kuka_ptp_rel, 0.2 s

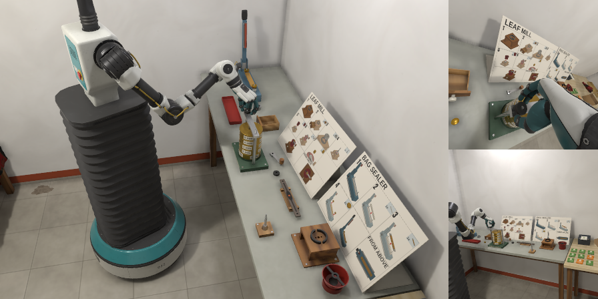R joints 28 5 92 -27 -98 50, 521 -349 223, 0 0 -100, 50 -87 0, 32, tips 14 23 124, 24 69 125, 7 70 125, -9 40 61, -21 39 55. Torso joints 429. Base. Camera -392 -1488 1215, 43 63 -65, 82 -57 0

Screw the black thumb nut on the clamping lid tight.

PTP_REL {A1 -4.08, A2 6.81, A3 7.23, A4 18.16, A5 4.63, A6 -16.80}
GRIP(37.8)
SET_ring({ring_x -1.0, ring_y 1.0, ring_z 2.6})
SET_little({little_x 0.0, little_y 0.0, little_z 1.2})
